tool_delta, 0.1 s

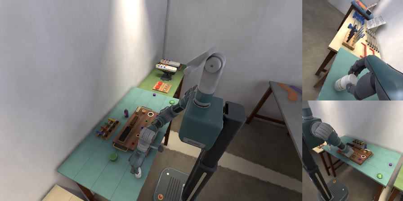R -45 865 392, -2 100 -3, -54 -4 -84, 20, tips 14 30 124, 23 64 125, 5 66 124, -10 43 56, -22 42 51. Base. Camera 1754, 2 64 76, 100 -3 0

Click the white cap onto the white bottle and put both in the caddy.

R500495518502500500485t506539481i497479492m500479491r500500500l500500500 B500500500
